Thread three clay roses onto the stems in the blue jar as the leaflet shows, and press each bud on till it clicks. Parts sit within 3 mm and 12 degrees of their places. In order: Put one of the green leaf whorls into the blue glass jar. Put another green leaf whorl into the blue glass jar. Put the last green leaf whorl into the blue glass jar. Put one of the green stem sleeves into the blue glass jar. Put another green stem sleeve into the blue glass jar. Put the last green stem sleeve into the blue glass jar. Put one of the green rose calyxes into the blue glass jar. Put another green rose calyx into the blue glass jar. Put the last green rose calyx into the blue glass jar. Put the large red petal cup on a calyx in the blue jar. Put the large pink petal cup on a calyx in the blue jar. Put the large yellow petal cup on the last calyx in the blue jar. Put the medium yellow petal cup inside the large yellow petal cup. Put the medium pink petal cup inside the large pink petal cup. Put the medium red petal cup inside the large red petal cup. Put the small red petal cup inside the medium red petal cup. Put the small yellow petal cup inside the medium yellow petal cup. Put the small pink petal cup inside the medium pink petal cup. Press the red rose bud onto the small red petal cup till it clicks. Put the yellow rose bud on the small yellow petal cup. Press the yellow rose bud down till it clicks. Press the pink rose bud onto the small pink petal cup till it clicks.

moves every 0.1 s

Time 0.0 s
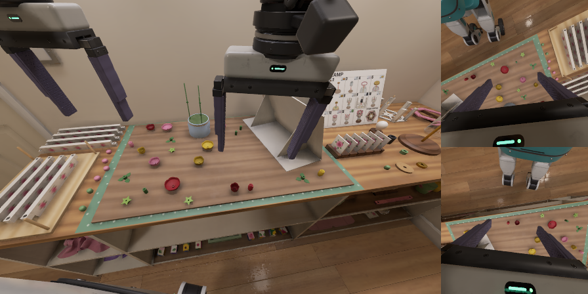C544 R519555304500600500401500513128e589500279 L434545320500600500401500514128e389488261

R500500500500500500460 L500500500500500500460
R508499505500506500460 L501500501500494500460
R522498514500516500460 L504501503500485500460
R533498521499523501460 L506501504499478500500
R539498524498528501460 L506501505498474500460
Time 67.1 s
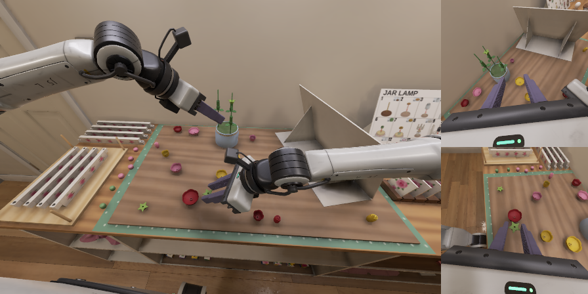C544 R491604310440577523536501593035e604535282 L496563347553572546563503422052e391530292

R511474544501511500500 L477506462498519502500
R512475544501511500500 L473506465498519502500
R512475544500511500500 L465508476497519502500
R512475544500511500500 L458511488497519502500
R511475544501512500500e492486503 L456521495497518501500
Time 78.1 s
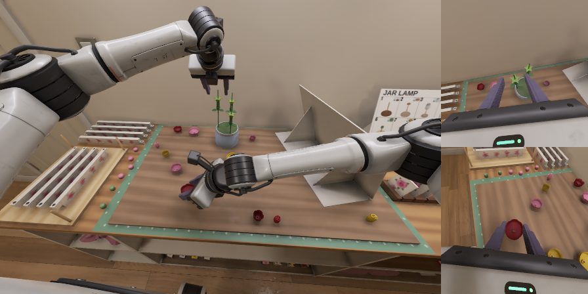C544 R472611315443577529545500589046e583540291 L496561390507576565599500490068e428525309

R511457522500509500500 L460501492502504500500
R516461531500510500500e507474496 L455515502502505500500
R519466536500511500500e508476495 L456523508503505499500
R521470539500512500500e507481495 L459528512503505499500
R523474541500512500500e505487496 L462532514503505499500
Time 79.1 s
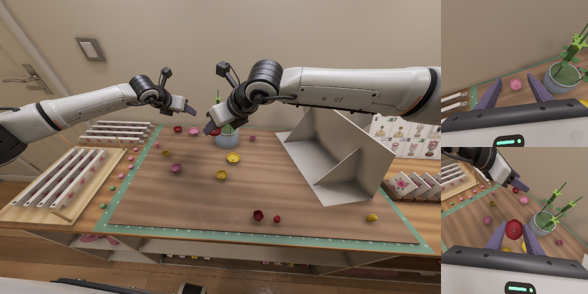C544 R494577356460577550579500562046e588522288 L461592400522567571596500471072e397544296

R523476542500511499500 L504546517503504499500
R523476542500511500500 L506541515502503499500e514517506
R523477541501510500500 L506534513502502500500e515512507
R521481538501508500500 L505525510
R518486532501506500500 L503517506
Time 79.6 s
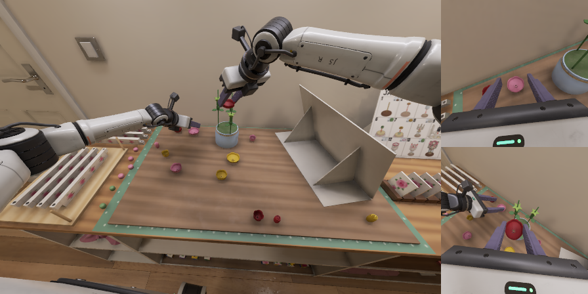C544 R507564379471577556589500546046e581519290 L463613408526564572594500466072e404553300

R512498520501504500500 L501508503
R505508510
R502508504
R501504501
R500502500
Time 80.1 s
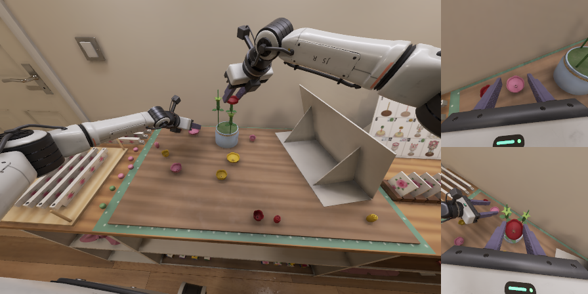C544 R510566385473577558590500543046e579521291 L464615409525564572594500467072e405554300

hold
hold
hold
R500501499 L502508504
R501501498 L502515507
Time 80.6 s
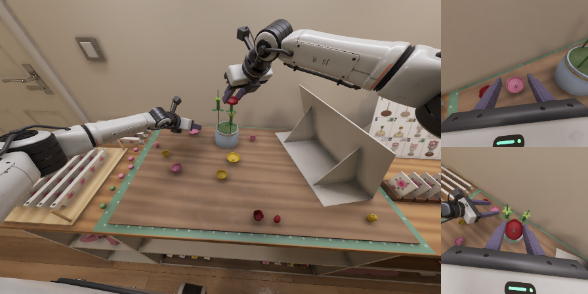C544 R510566385473577558590500543046e579521291 L464617410526564572594500467072e406555300

R501502499 L502518506
R500502500 L501516504
R500503500 L500512502
R500504500 L500509501
R500504500 L500505500
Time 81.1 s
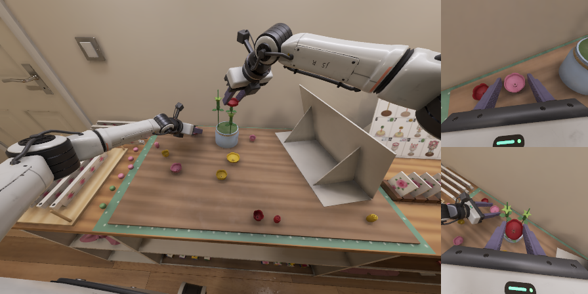C544 R510568385473577558590500543046e579521291 L465624412526564572594500467072e410559301

R500504500
hold
hold
hold
R500507500 L500499500500501500470
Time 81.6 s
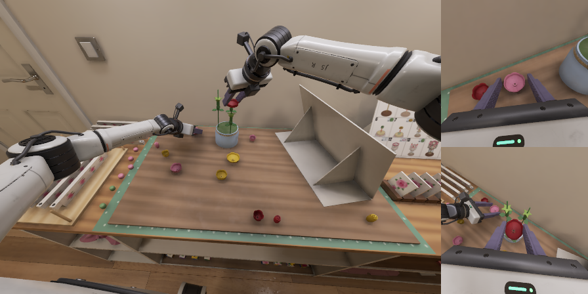C544 R510569385473577558590500543046e580522291 L465624412526564572594500466072e410559301

R500514500
R500516499 L499500501500500500500
R500514499
R500511500
R500506500500500500517
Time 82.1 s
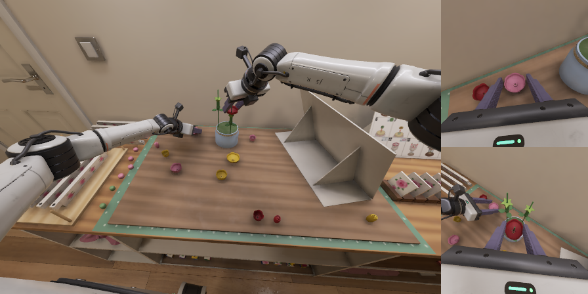C544 R510576385473576558590500543046e580525291 L464624412526564572594500466056e410559301

R500502500
hold
hold
hold
hold
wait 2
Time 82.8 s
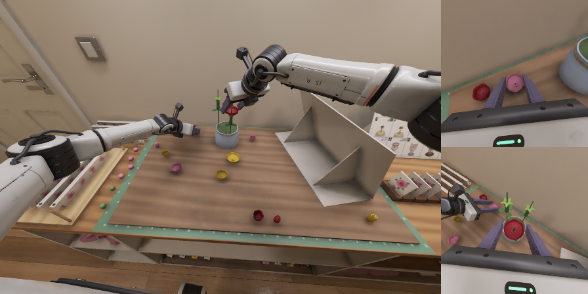C544 R510577385473576558590500543063e581525291 L464624412526564572594500466046e410559301

R502493495 L500492500
R505487488 L500482500
R508490480501498500500 L501471500500501500500
R509501474501496501509e529495488 L501464499500503500500
R509520473503494502500e533505487 L501456500500504500500
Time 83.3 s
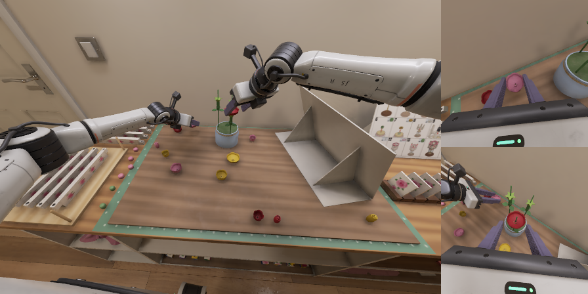C544 R514574375469575559589500546063e590522287 L464610412528564572593500464046e407554301

R507536474504492503500 L500451500500505500500
R505545475504491503500 L500450500499507500500
R504547477504491503500 L502449500499508500500
R502547479504491503500 L504449499500507500500
R502546482504492503500e515529490 L508451499500507500500
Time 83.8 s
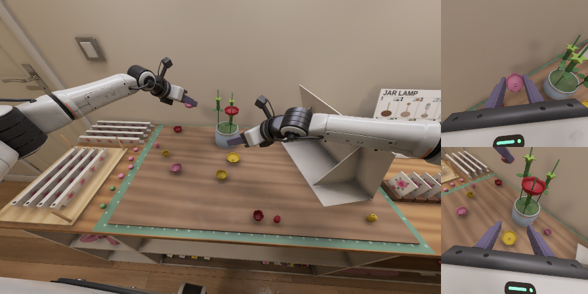C544 R516600362456568559580500560072e605536281 L466581411537564567588500452046e403542301

R500541488504494503500e510525492 L517454498500508500500
R498535494502495502500 L526458497500508500500
R497526500501497501500 L535465496500508500500
R496517503 L541473496500508500500
R497508503 L546481495501508500500e526488510
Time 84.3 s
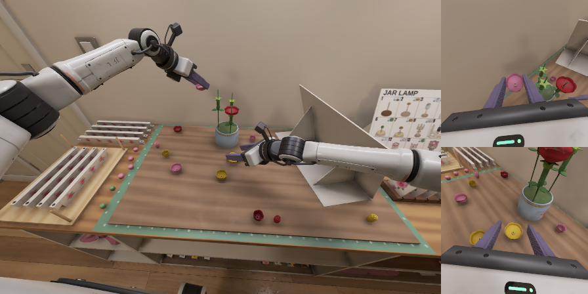C544 R515614361450564558576500565072e606547279 L484562410547565560579500438046e413534305

L549488495501507500500
L550491495500506499500
L549494494500506499500
L543496495500505500500
L535499496500503500500
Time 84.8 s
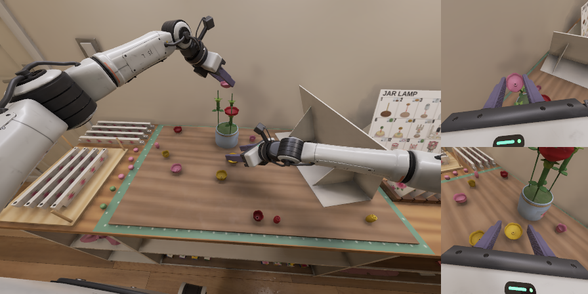C544 R515615361450564558576500565072e606548279 L510558407554565554571499430046e430531310

L522506498
L509511500501500500500
L502510500
L500505500
L500502500
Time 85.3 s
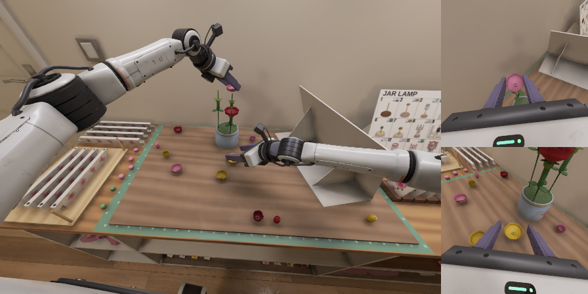C544 R515615361450564558576500565072e606548279 L514562407554564555571500430046e433532310

hold
hold
hold
R498508503 L500502499
R495516506 L500504499
R495518506 L499505500
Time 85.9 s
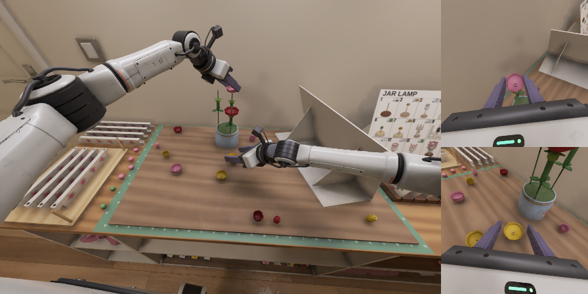C544 R513620363450564558576500565072e604550280 L514564406554564555571500430046e433533310

R497516504 L500504500
R499512501 L500503500
R500508500 L500503500
R500504500 L500502500
L500501500
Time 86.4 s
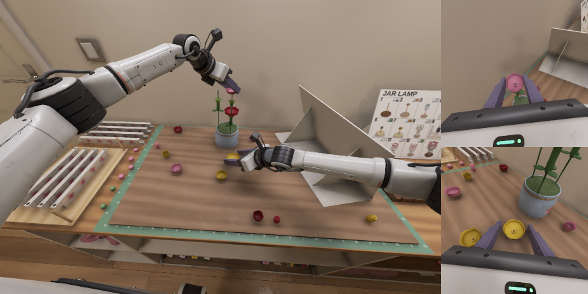C544 R513625363450564558576500565072e602555281 L514565406554564555571500430046e433534310

hold
hold
R500500500500500500470 L500507500
L500514500
L500516500
L499514500
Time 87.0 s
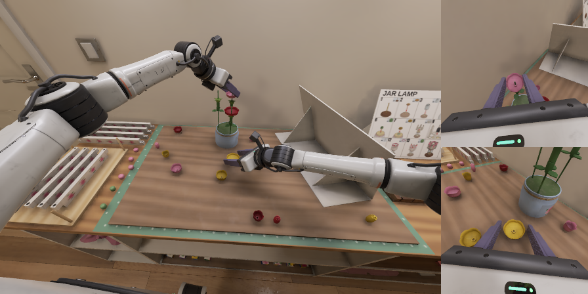C544 R513625363450564558576500565064e602555281 L514570406554564555571500430046e432536310

L500510500
L500507500500500500517
hold
hold
hold
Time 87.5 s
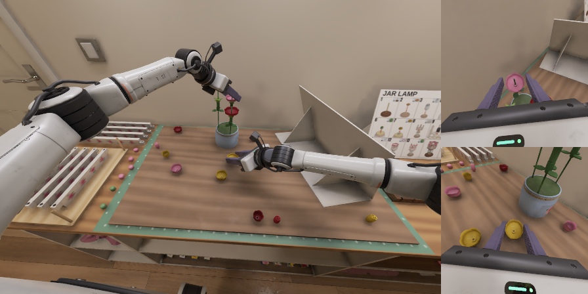C544 R513625363450564558576500565047e602555281 L514573406554564555571500430063e432538310

hold
R500500500500500500494
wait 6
R500492500 L495495495
R500482500 L489489489500500500497
R500471500500501500500e504480502 L481484483499501501500
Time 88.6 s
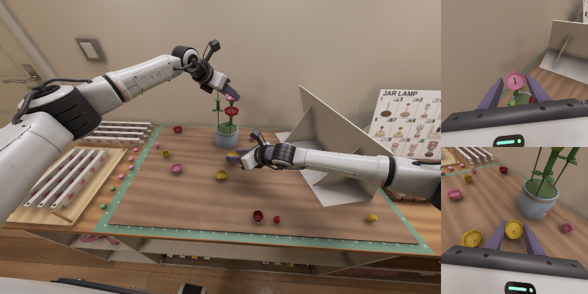C544 R513621363450564558576500565047e603553281 L512571404554564555571500430063e427537310

R500464501500502500500e504476502 L477483476
R500457500499503500500e505475500 L471486470499502501500
R500452500500504500500e505474499 L465491465498503501500
R499450500500505499500e502473500 L464496462497503502500e456496480
R499450501499506500500e499473500 L467500461498503502500e457496477
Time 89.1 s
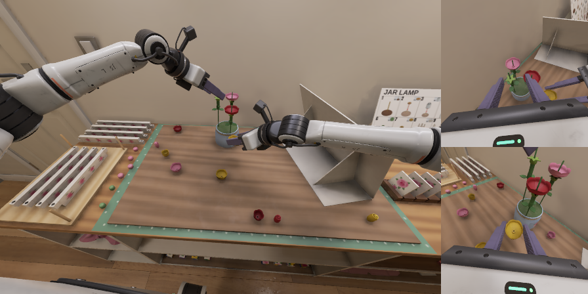C544 R513595363455564562580500559047e605537281 L495563387554566552569501428060e405533302

R499449503500506500500e497473501 L473505457498503502500e462499476
R498451505500506500500e493474502 L480512454497503502500e467502477
R495452510500506500500e488474504 L488517453497504502500
R493453516500507500500 L495521452497504503500
R490457522500507500500 L501524453497503503500
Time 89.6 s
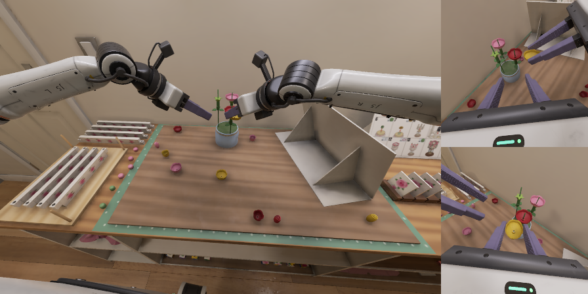C544 R511568368462565566587500549047e600523283 L486570362554570547565501424060e387534289

R487461528501506500500 L505526454497503502500
R484467533501506500500 L507530456497503502500
R482471537501506500500 L509533460497503502500
R481475539501506500500 L512537467497503502500e500507501
R481480539501505500500 L514542474498503502500
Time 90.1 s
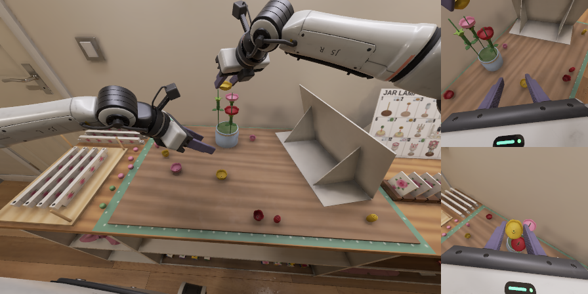C544 R502550386470565570592500539047e578516290 L490587339553574541561500421060e384539285

R484494533501504500500 L516545486498503502500
R489507525501503500500 L517546498498503502500
R495514514502502500500 L516542504
R500516505 L513534505499501501500
R501512500 L509524504
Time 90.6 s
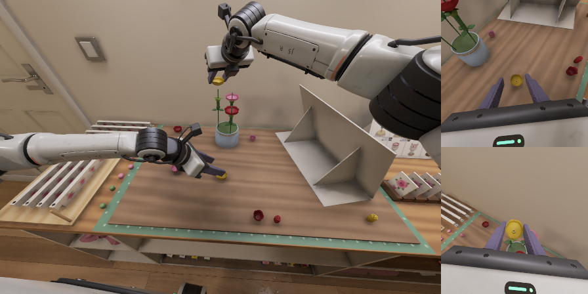C544 R496553397473564572594500535047e563520292 L499611337552577537558500418060e392549292

R501506500 L507516504
L503508502
L500502501
hold
L500500500
L501501500
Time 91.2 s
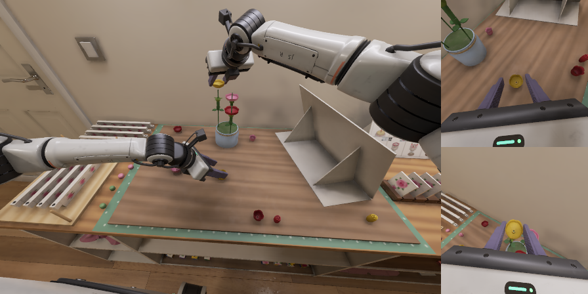C544 R496554397473564572594500535047e564521293 L500615338552577537558500418060e394551293

R500502500 L504506502e504501503
R500504500 L507512504e507503505
R500504500 L507513503
R500504500 L504513502
R500504500 L502510501
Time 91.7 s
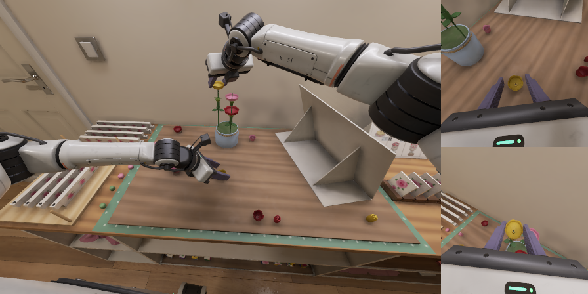C544 R496556397473564572594500535047e564521293 L503621339552577537558500418060e397554295

R500504500 L501507501
hold
hold
hold
R500507500 L499500500500500500471
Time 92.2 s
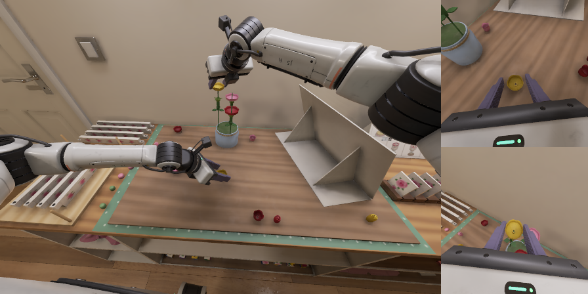C544 R496557397473564572594500535047e564522293 L503623339552577537558500418060e397555295

R500514500
R500516500 L500500500
R500514500
R500510500
R500506500500500500516
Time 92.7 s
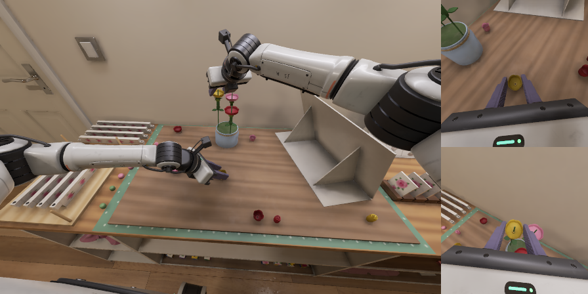C544 R496564397473564572594500535047e565525293 L503622339552577537558500418038e397555295

hold
hold
L500500500500500500493
hold
hold
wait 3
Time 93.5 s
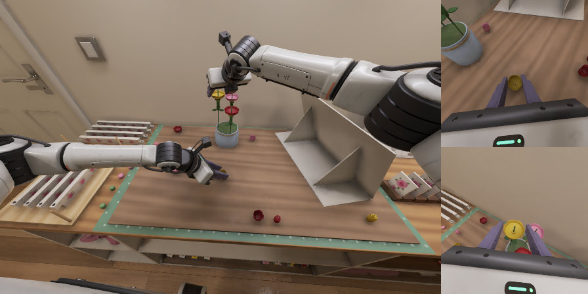C544 R496565397473564572594500535063e566525293 L503622339552577537558500418037e397555295

hold
R502495493
R505488486 L500499500
R509481478499499500500 L500492500
R511480471499497500500 L500482500
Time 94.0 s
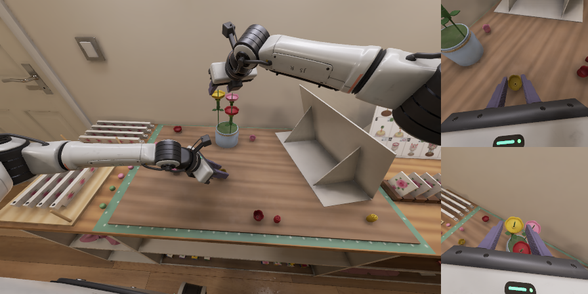C544 R499559389473564571593500536063e572521292 L503620339552577537558500418037e397554295

R518488464499496499500e539484487 L499472503500499500500
R525501459498495499500 L499466507500497500500
R528514458497494499500 L498461514500495500500e500479504
R528522461497493499500 L496457522500494500500
R527527463497492499500 L494457526500493500500
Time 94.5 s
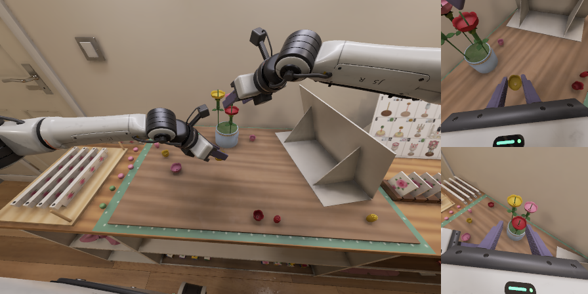C544 R513563368466566567589499546063e597519283 L501599347549577541564500423037e396544296

R528529464497492499500 L494458528500492500500
R528530464497493499500 L494458529500491500500
R528531465497493499500 L494459529500490500500
R527531466497493499500e531512472 L493459530500490500500e511479506
R527530466497494499500e527509471 L493459530501490501500
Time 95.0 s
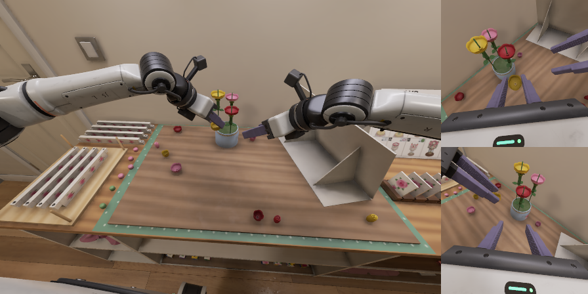C544 R529579348459570559582500557063e618527269 L498575364541577549577499436037e401534299

R524526470498495499500 L493459530501490501500
R520522475 L494460531501490500500
R514516481499498499500 L495460532500491500500
R509511487 L496461533500491500500
R505506494499500500500 L499465535501492500500
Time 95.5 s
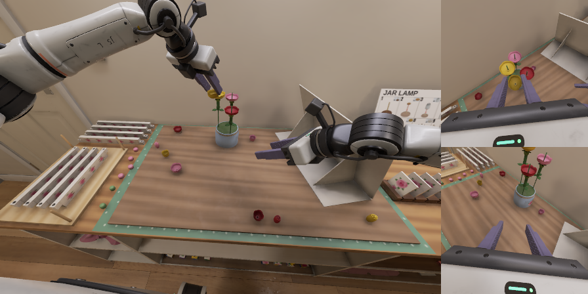C544 R538589338457571556580500560063e627532257 L495553381532577555587499451037e412523304

L503471537501493500500
L507486536501494500500
L511500531502495500500
L508510520
L504514508
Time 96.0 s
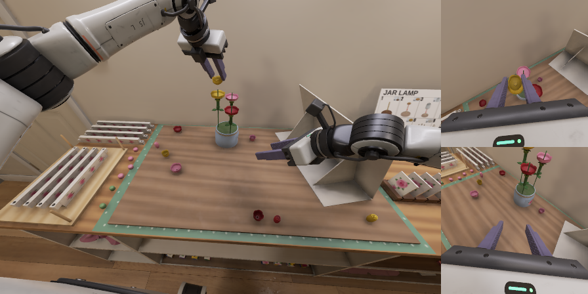C544 R538589337457571556580500560063e627532256 L498550396527577558591500458037e428520308

L501511502
L500507500
L500503500
hold
hold
hold
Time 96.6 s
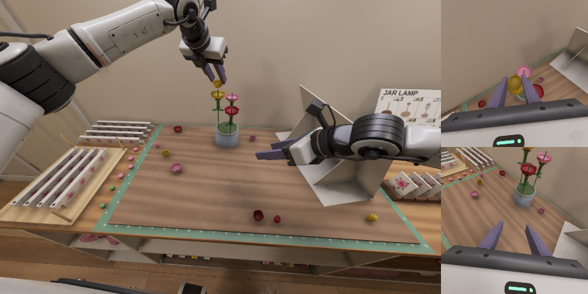C544 R538589338457571556580500560063e628532256 L499553397527576558591500458037e427522308

L500502500
L500504500
L500504500
L500504500
L500504500
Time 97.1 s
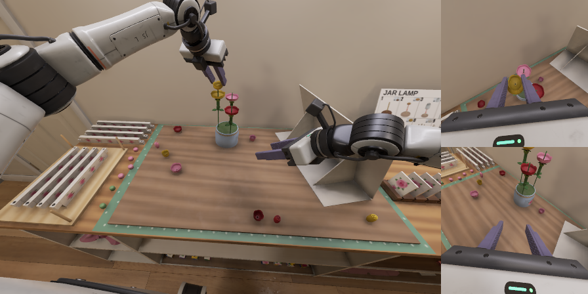C544 R538589338457571556580500560063e628532256 L499555397527576558591500458037e427522308

L500504500
L500503500499500500500
hold
L500500499500500500504
hold
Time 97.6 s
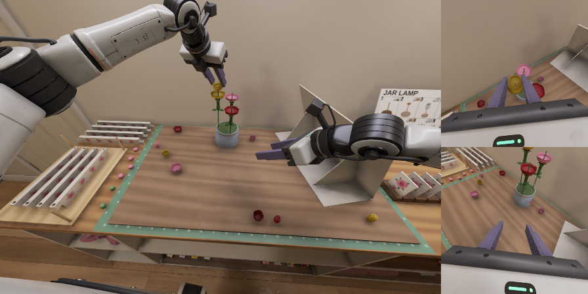C544 R538589338457571556580500560063e628532256 L498555397527577558591500458037e427523308

hold
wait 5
L500504500
L500508500
L500512500
L500513500
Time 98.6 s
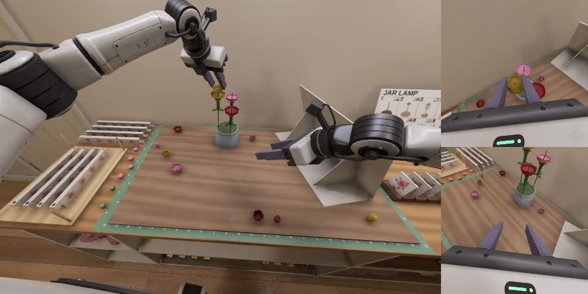C544 R538589338457571556580500560063e628532256 L498559397527577558591500458038e426524308

L500510500
L500506500500500500513
hold
L500501500
hold
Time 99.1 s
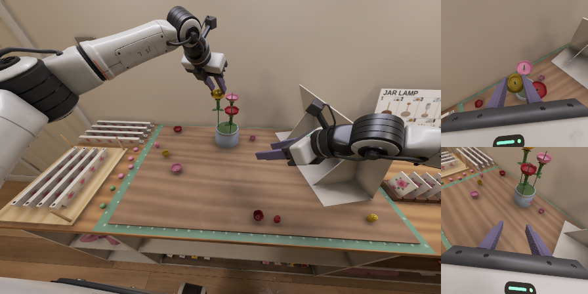C544 R538589338457571556580500560063e628532256 L498562397527577558591500458050e425526308

hold
hold
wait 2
R491498501500500500497 L498493494
R481495502 L493487489
R471493503501498500500 L482488489500499500500
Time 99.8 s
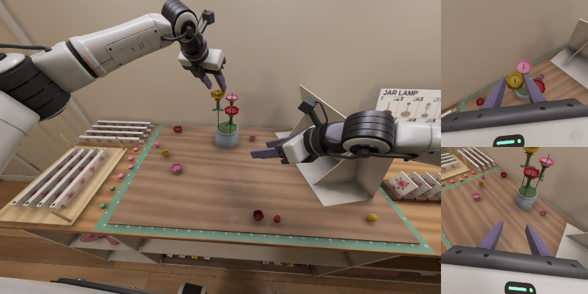C544 R532587338457571556580500561063e625531260 L496558393527576559591500458051e423525308

R462491504501494501500 L472495491500497500509
R454490504501491502500e478493527 L464510497501496499500e468504490
R450489504501489503500e475493527 L459523505501495499500
R448491505502487503500e474497526 L456531509501494500500
R448494505502486503500e471500526 L458533510501493500500
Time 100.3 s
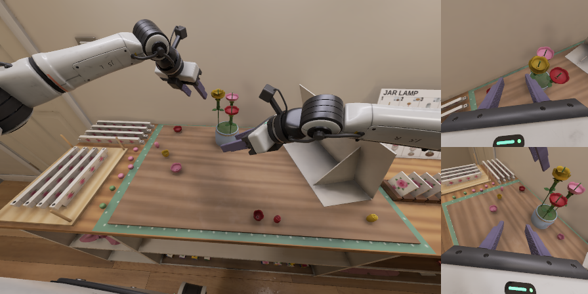C544 R505582340444568548566501575060e612529274 L475568394522575563594500467060e407529302

R448501505502485503500 L459532511501493499500
R448507505503485504500 L459532511502493499500
R451515506503485504500 L460533512502493500500
R454523506502484503500 L461534512502493500500
R458530506502485503500 L463536513502493500500
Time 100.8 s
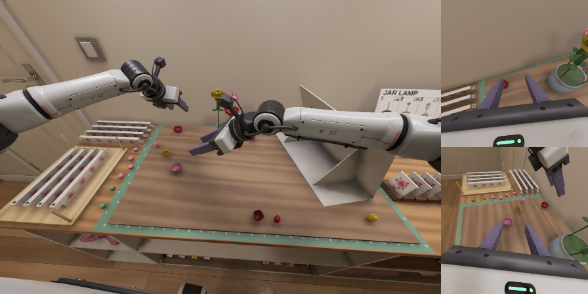C544 R478590343428563530540502592060e594537287 L452587400514573567598500480060e396538297

R461534506502486504500 L466538515501493500500
R464537506502487504500 L473540517501493500500
R466538506502488503500 L480541518502494500500e507516503
R470535505502491502500 L490539517502496500500e512514506
R476530504502494501500 L498533516501497500500
